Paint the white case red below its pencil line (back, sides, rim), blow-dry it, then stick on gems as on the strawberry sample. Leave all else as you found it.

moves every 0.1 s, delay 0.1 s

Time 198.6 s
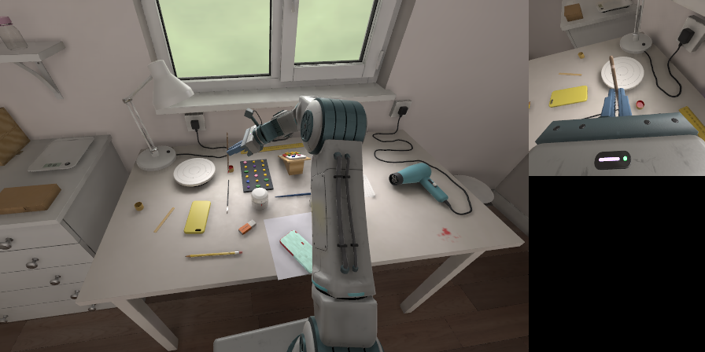C543 R468630426418556510512500599005e530555343 E489542

hold
hold
R499500506
R498500513
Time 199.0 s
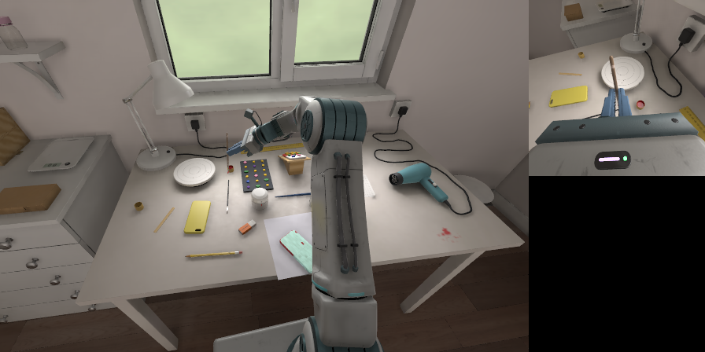C543 R467630425418556510512500599005e530555343 E489542

R497501523
R496501529
R496504530
R496506527
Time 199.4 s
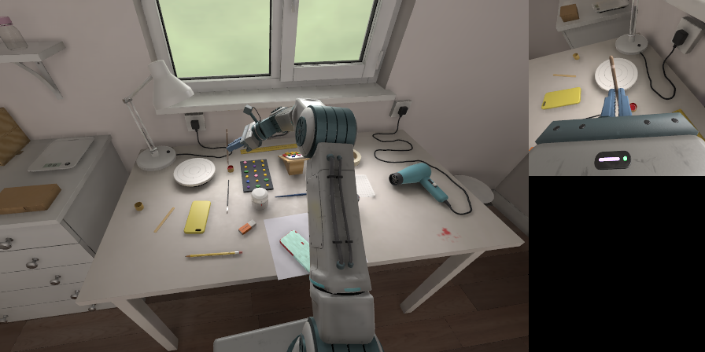C543 R466630434418556510512500599005e528562349 E489542

R497507518
R498508509
R500508503
R500508501
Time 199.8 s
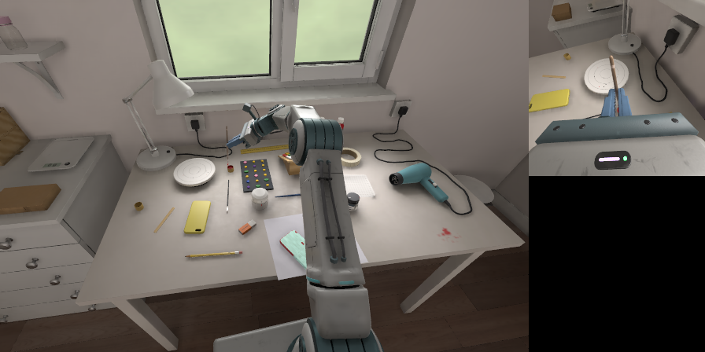C543 R465633442418556510512500599005e526571354 E489542

R500508500
R500508500
hold
R501503500
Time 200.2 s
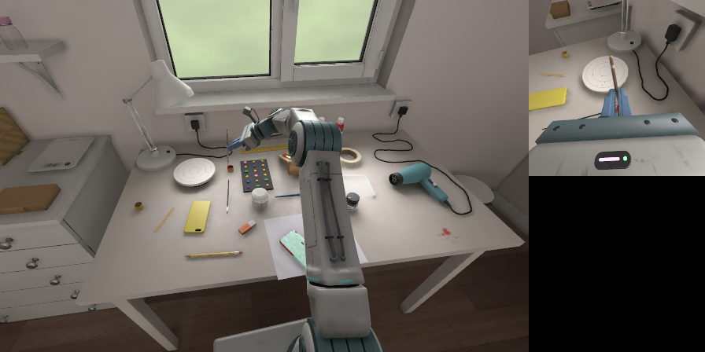C543 R465636442418556510512500599005e527572355 E489542

hold
hold
R500500500
R500497500
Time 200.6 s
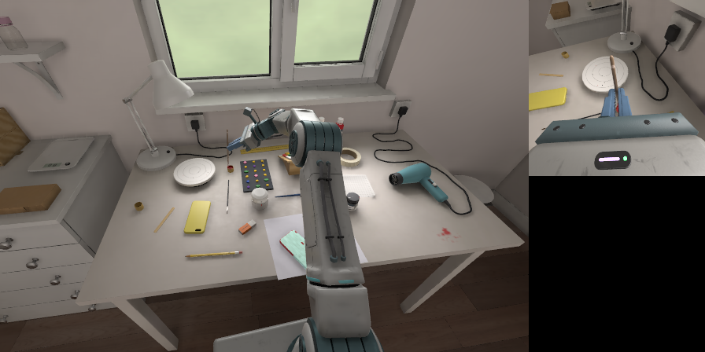C543 R465636442418556510512500599005e527572355 E489542

R500491500
R500486500
R500487500
R500491500
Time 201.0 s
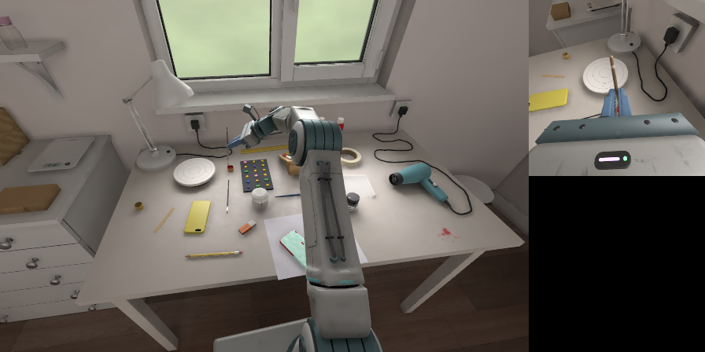C543 R465633442418556510512500599005e526571354 E489542

R500495500
hold
hold
hold
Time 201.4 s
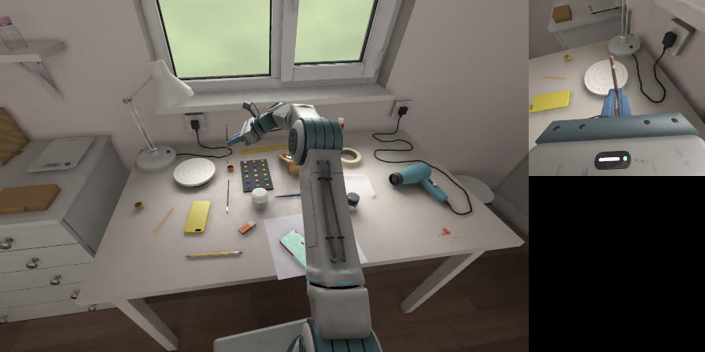C543 R465631442418556510512500599005e526570354 E489542

hold
R503496494500499500500
R507491486500497500500
R515488471500493499500
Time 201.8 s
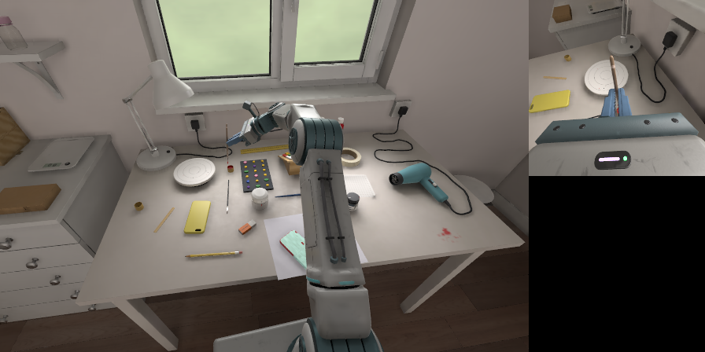C543 R466630440418556509511500599005e528567352 E489542

R521489458500489499500
R525490449500487499500
R527492447500486498500
R528493446500486498500
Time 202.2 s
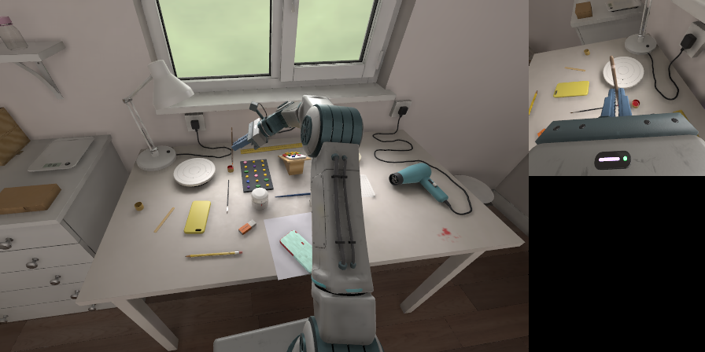C543 R473626426418557499499499600005e532558346 E489542

R528493445500485499500
R528493445500485499500
R528494446499486498500
R528497446500486498500
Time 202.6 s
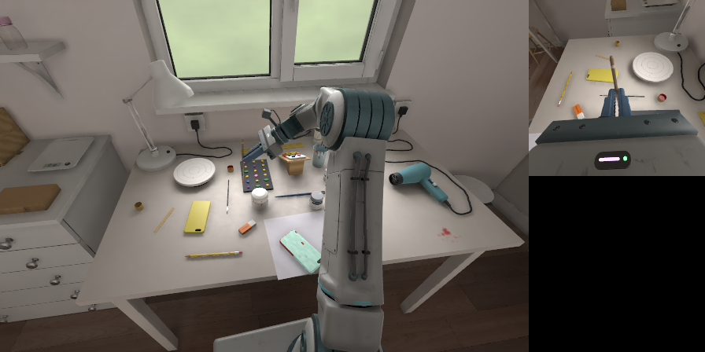C543 R486623401421559482477499597005e538545333 E489542

R528501447500486498500
R528508449500486499500
R527514451500487499500
R526517453500487499500
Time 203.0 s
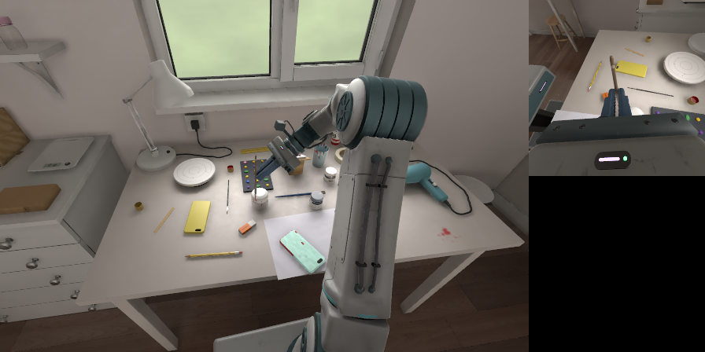C543 R496623382427561470461499592005e540540326 E489542

R526518453500487498500
R526518453500488498500
R525517455500489499500
R520514465500490499500
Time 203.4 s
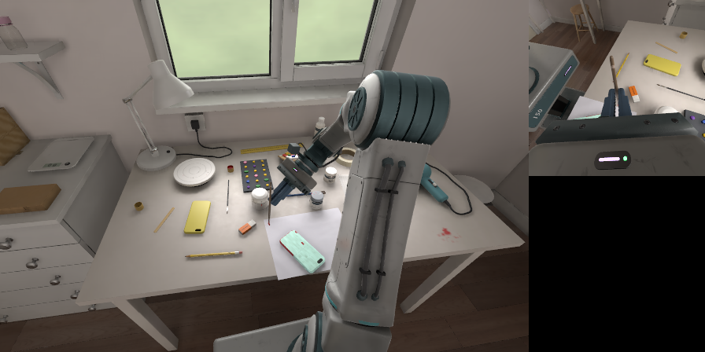C543 R506631362434562458446500584005e542536320 E489542

R514510476500493499500
R507505488500496499500
hold
R500500500
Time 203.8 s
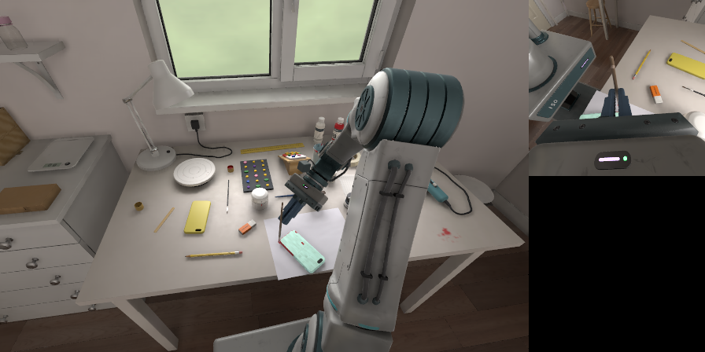C543 R513635351439563452438500578005e543535318 E489542

hold
hold
hold
hold
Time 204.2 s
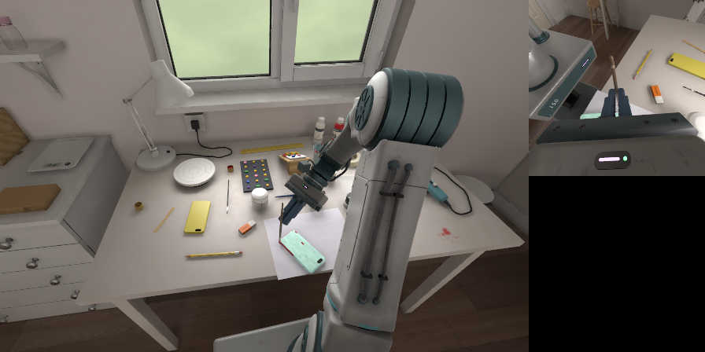C543 R513635351439563451437500578005e543535318 E489542

hold
hold
hold
hold
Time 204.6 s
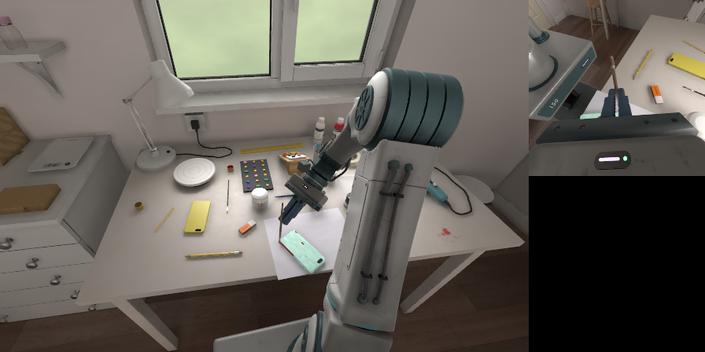C543 R513635351439563451437500578005e543535318 E489542

R501503501
R502506501
R504510501
R504512501500499500500
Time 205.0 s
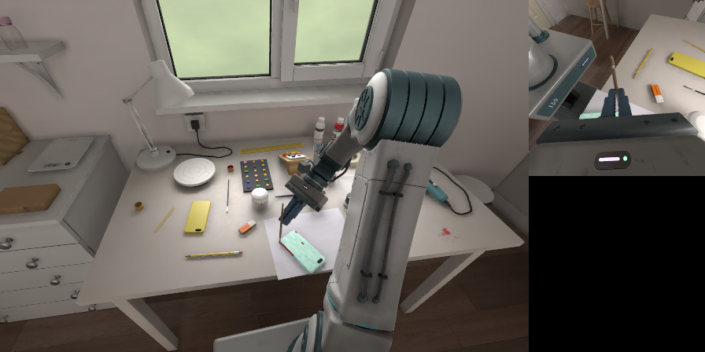C543 R513636351439563451437500578005e544536319 E489542

R503511501
R502508501
R503504502
R505501504500501500500
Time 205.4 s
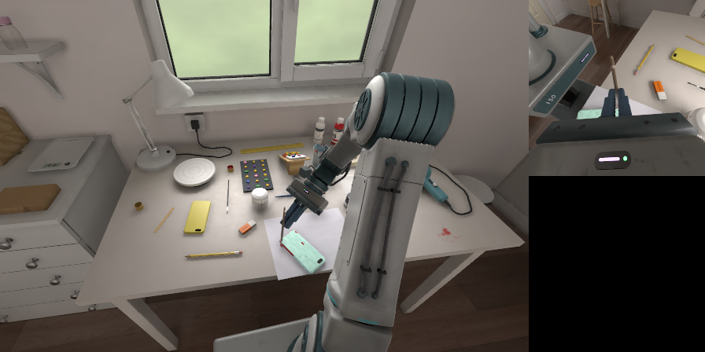C543 R514641351440563451437500577005e545538322 E489542

R506500506500505500500
R507500508500510500500
R507500509500513500500
R508500510500514500500
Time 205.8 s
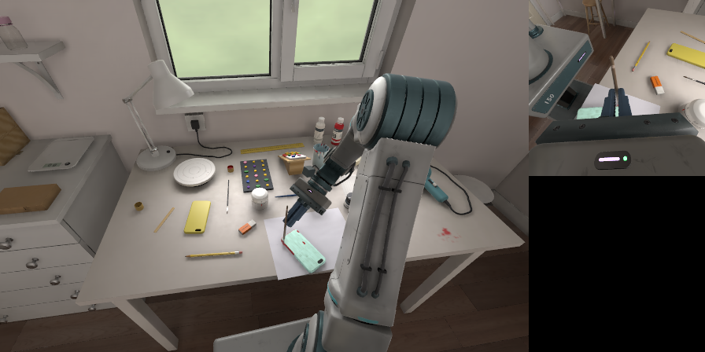C543 R517641354435563456444500583005e547538322 E489542

R508500509500514500500
R509499509500514500500
R510500509500514500500
R510500508500514500500
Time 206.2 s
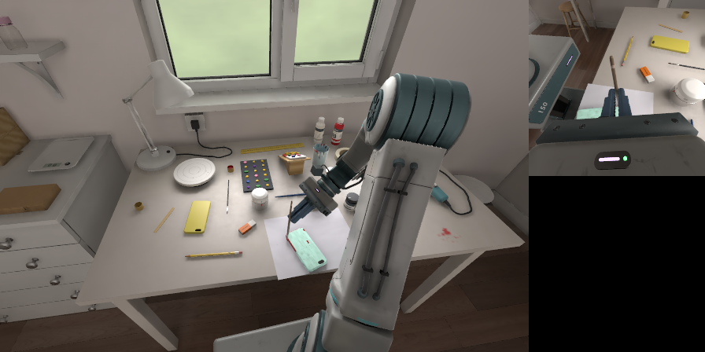C543 R521641358428563470462500593005e549537320 E489542

R510500507500514500500
R510500507501514500500
R509500506500512500500
R508499504500510500500
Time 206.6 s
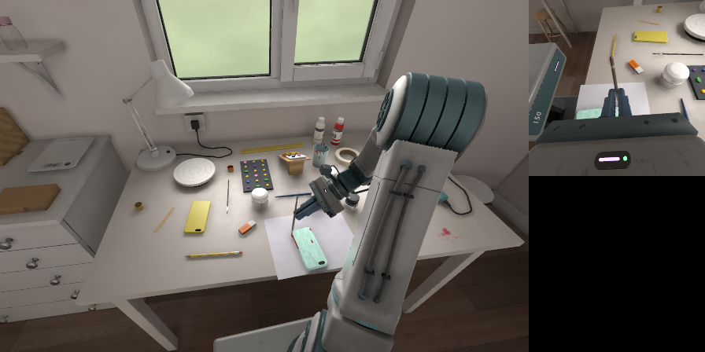C543 R524641361424562484479500598005e551536318 E489542

R502497502500506500500
R498494500
R498489499500500498500
R501485497501500496500
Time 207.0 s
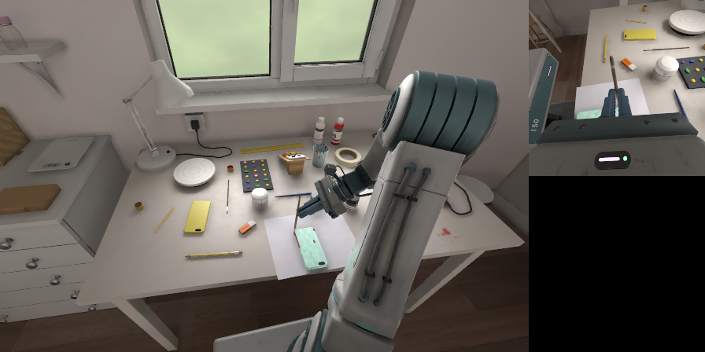C543 R526639362423563491489500599005e550534314 E489542

R505491493501500490500
R507501490502500485500
R508507489502499482500
R510507488502499480500
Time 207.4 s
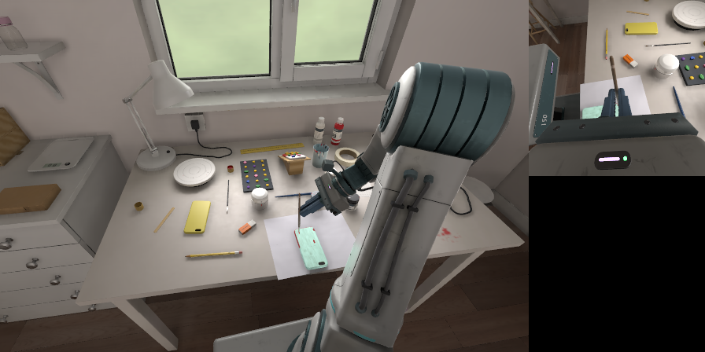C543 R528637359433574493489499599005e544529305 E489542

R511507488502500480500
R510507488502500480500
R510507489502500481500
R511507489502500480500
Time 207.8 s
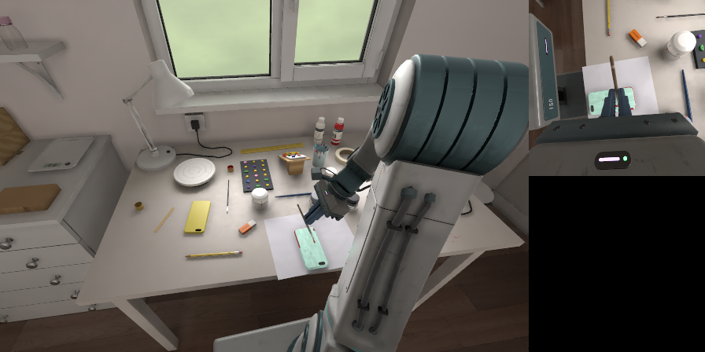C543 R532640354454589495489500599005e539526298 E489542

R511506488502500480500
R511505488503500480500
R511505488503500481500
R511505488502500481500
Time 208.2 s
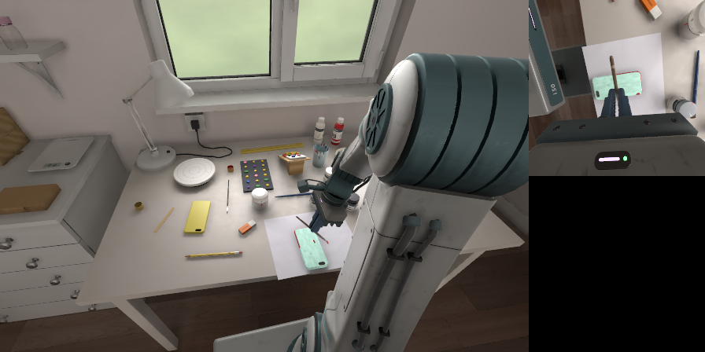C543 R536642350481598498489500599005e534523289 E489542

R509504490501500483500
R507503493501500487500
R505502496501500492500
hold
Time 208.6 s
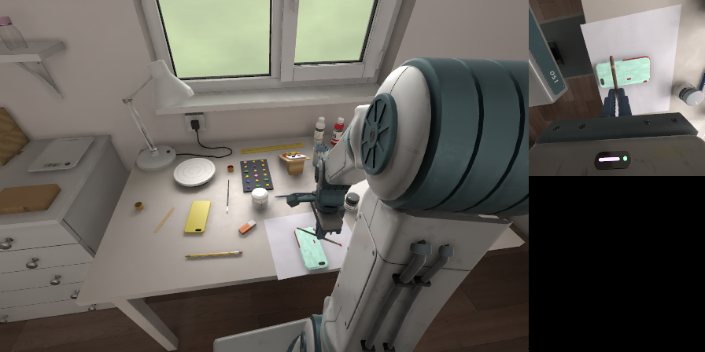C543 R540644345506600501489500599005e531522284 E489542

hold
hold
hold
hold
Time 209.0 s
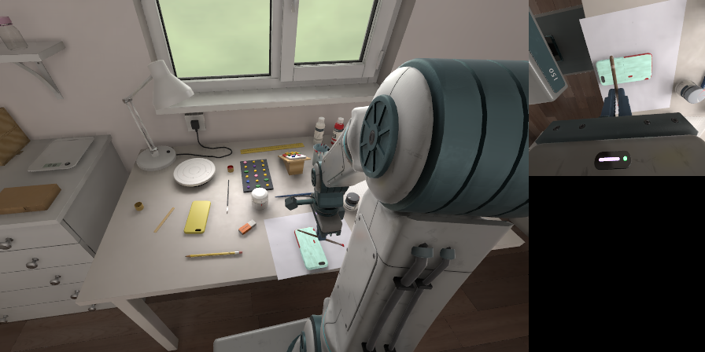C543 R540644345507600501489500599005e531522284 E489542

hold
R494502504500500497509
R487505509501500494500
R478510516501500490509
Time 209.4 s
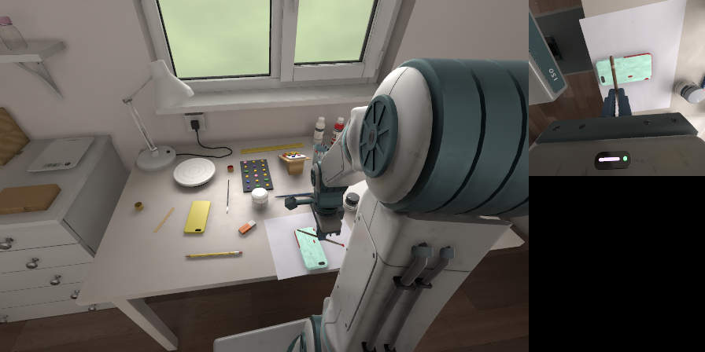C543 R539644346508600501489500599005e531522285 E489542

R473512521502500486509
R469514524502500484500
R468515525502500485500
R469516523502500486509
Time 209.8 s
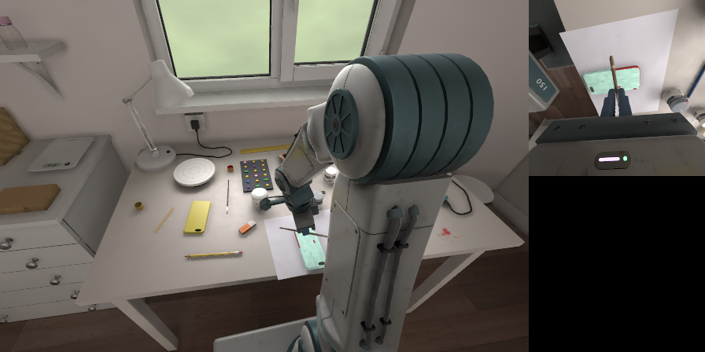C543 R527650355529596503488500599006e523527301 E489542

R473517521502500487500
R481514514502500491500
R491511507501500495500
R498507501501500499500
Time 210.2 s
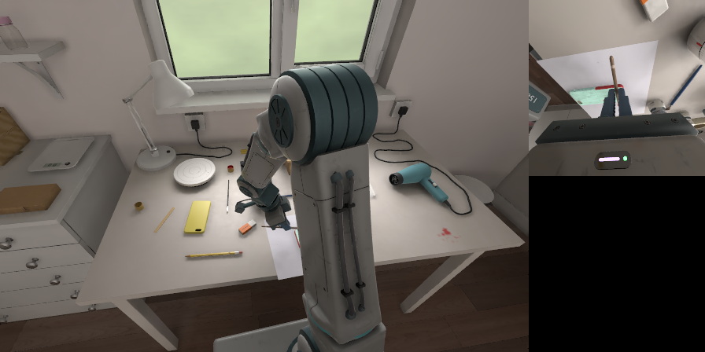C543 R518656362543590505488500599006e515532312 E489542

R500506500500500501500
R500504500500500502500
R500502500500500502500
R496501498500499502500
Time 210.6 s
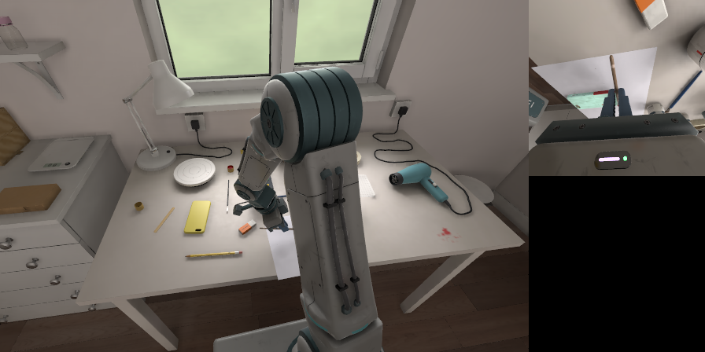C543 R517659363543590505488500599006e513533314 E489542

R491500495499497502500
R487500494499496502500
R486500494500496502500
R491500496500497501500
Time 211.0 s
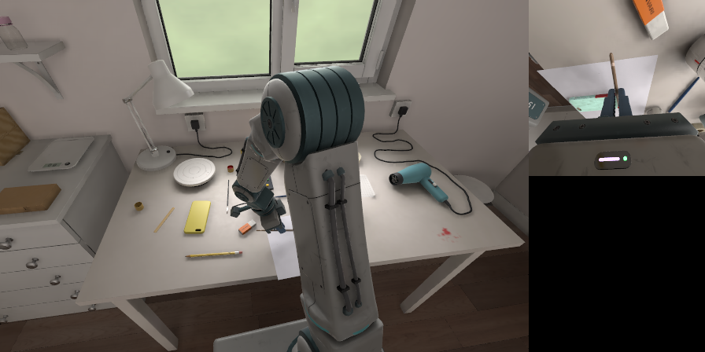C543 R514659361541591506485500599006e513533313 E489542

hold
hold
R500500500
R499500499
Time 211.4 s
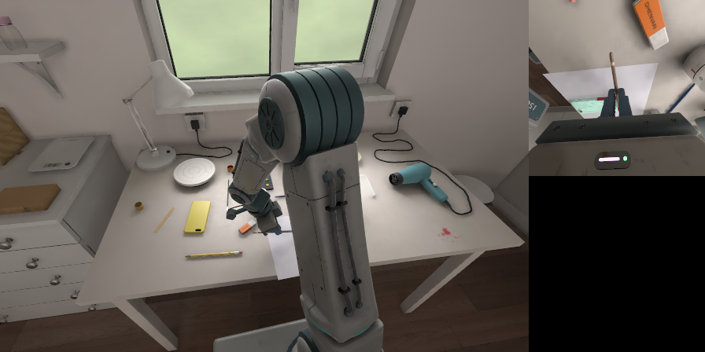C543 R512659360540591507482500598006e512532312 E489542

R493500497500498501500
R487500494500496501500
R484500492500495501500e500499497
R485500492499495502500
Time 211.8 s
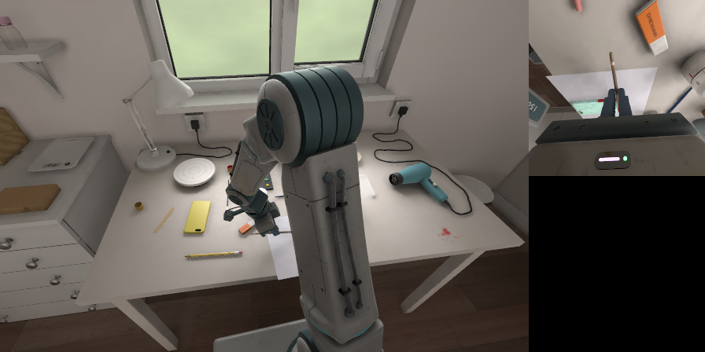C543 R508659358539592509479500598006e512532311 E489542

R487500493499495502500
R488500494500496502500
R489500495500496501500
R492499496
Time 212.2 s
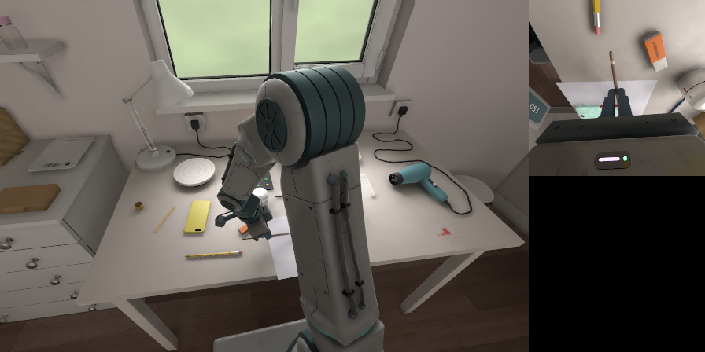C543 R503659356536593510473500596006e512532310 E489542

R495496498499498500500
R499494500500500500500
R512494506500504501500
R525496512500508500500
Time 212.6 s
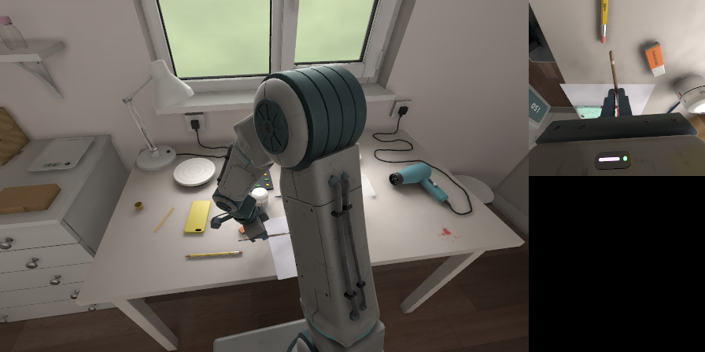C543 R501657355535593511470500596006e511531308 E489542

R533498520500510500500
R532500522500510500500
R525503517500508500500
R515505509500505500500
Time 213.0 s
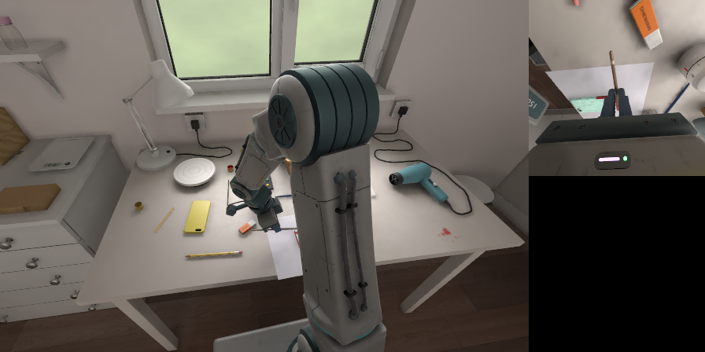C543 R512656362536593506483500599006e516531311 E489542

R506506504
R501505501500500501500
R496503498500499501500
R492500496500498502500
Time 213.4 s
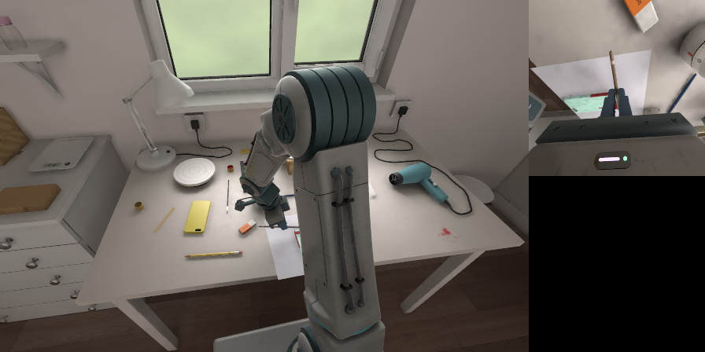C543 R516659364536593505487500599006e516533314 E489542

R487500494500496502500
R486500493500495502500
R485500493500495501500
R485500493499496501500
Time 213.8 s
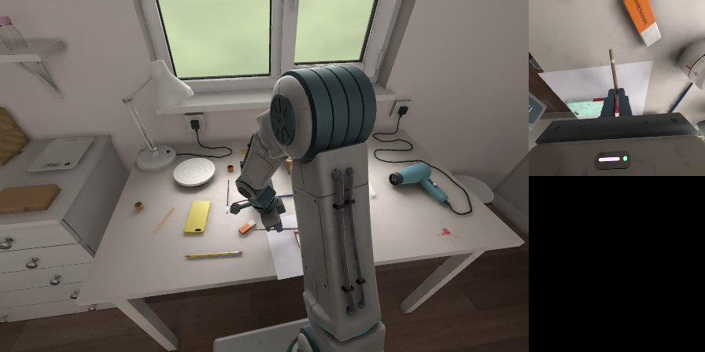C543 R511659362533594507482500598006e515532312 E489542

R485500493499496502500
R485500493500495502500
R487500494500495502500
R489500494499496501500
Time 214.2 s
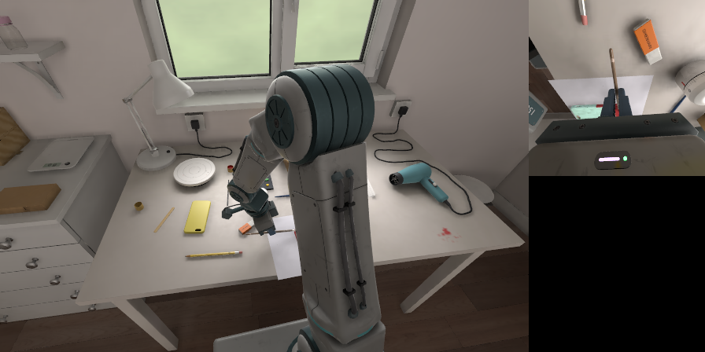C543 R505659359530595508475500597006e514531311 E489542

R491500495499497501500
R492499496500498501500
R495497498500499501500
R498493499
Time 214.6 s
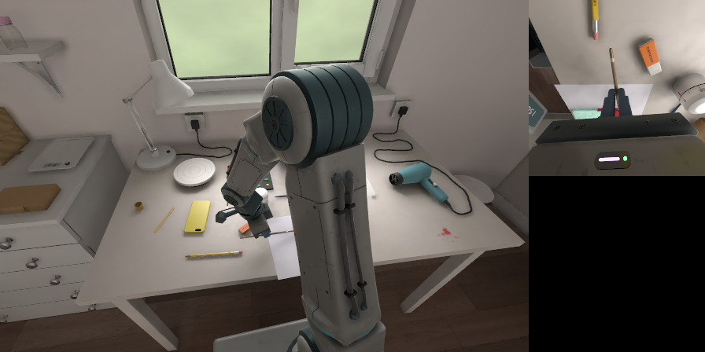C543 R501659357529595509471500596006e513531310 E489542

R499488500500499500500
R500485500
R500489500500500500500
hold
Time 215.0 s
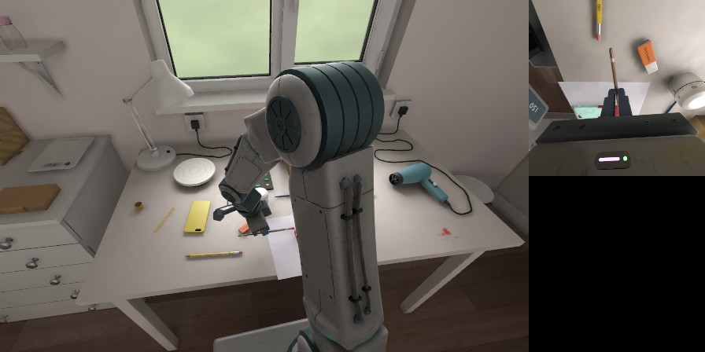C543 R501654357528595509470500595006e515529306 E489542

hold
hold
R498495506499501503490
R495490512498502507500
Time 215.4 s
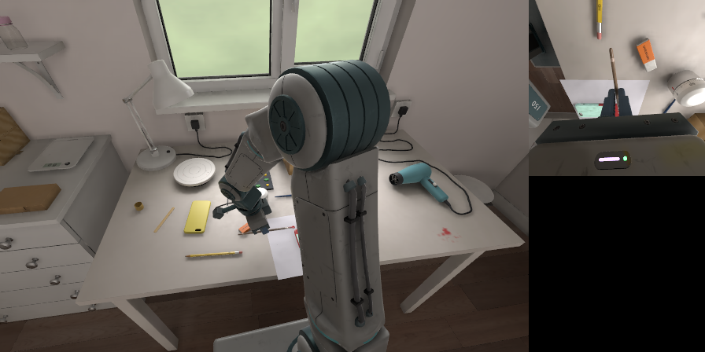C543 R501653357528595509471500596006e515529306 E489542

R491482522496504513500
R488476529495506518500
R486471533495507521500
R486470534496507522500e522502510
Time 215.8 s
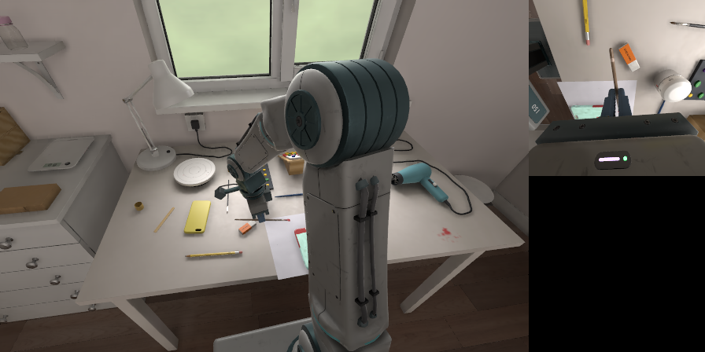C543 R497646365513599503476500597005e521529306 E489542

R485470535496506521500e521504513
R486471536496506522500e519507515
R484472538497507523500e519510518
R484474541498508524500
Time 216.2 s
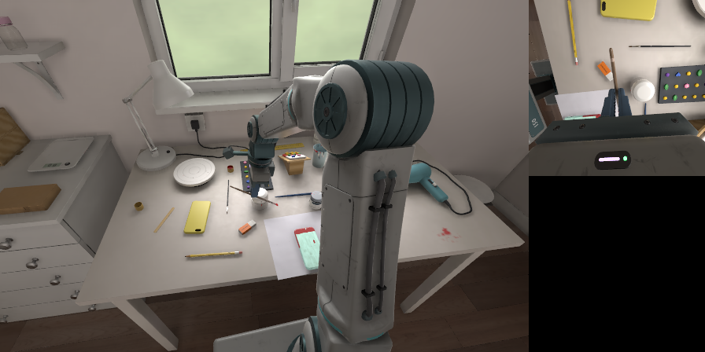C543 R491634380482598497485500599005e529530311 E489542

R482480545498508527500
R481487547498509529500
R483496548499509529500
R484504546501509527500
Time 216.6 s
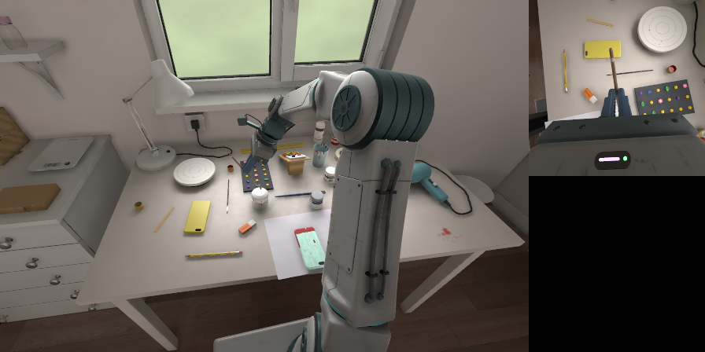C543 R483624400443582499498500600005e541540327 E489542

R484510544501508526500
R485512541502508524500
R489510533502506519500e525537528
R493507521501504513500
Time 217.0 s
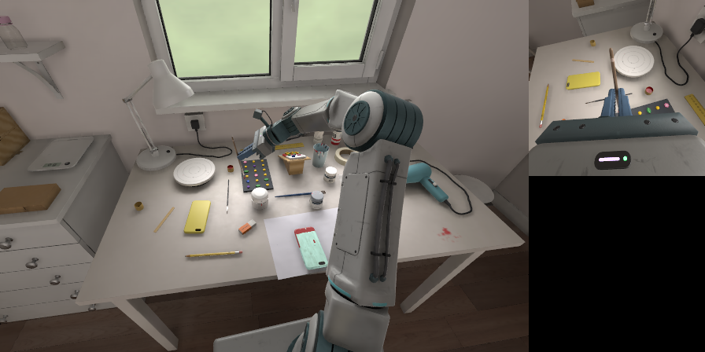C543 R478627417420559507508500600005e549552338 E489542

R496504510501502507500
R498502503500501502500
hold
hold
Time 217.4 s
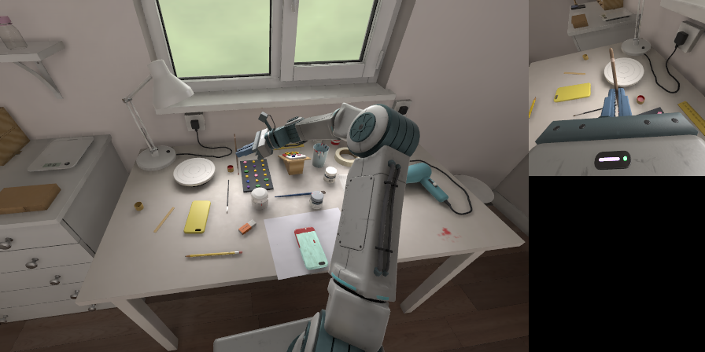C543 R476629423414549511512500599005e554560343 E489542

hold
hold
hold
hold
